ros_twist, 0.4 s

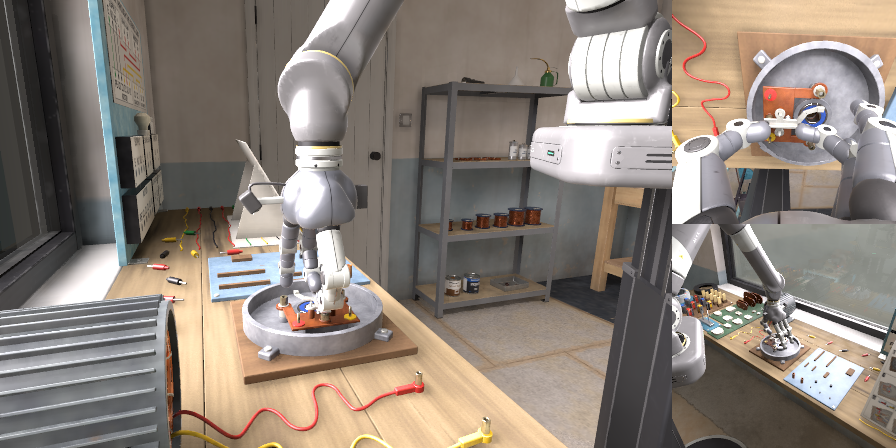R 482 278 64, 0 0 -100, 51 -86 0, 30, tips 0 -29 158, 30 95 176, 0 25 160, -30 100 175. Base. Camera 339 792 286, 23 -95 -22, -97 -23 0

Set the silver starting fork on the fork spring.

twist: {linear: {x: 0.000, y: 0.000, z: 0.000}, angular: {x: 0.00, y: 0.00, z: 0.00}}
gripper: {position: 0.037}
thumb: {thumb_x: 0.000, thumb_y: -0.015, thumb_z: 0.003}
index: {index_x: 0.000, index_y: 0.009, index_z: -0.004}
middle: {middle_x: 0.000, middle_y: 0.020, middle_z: 0.004}
ring: {ring_x: 0.000, ring_y: 0.008, ring_z: -0.004}
cmd_vel: {linear: {x: 0.000, y: 0.000}, angular: {z: 0.000}}
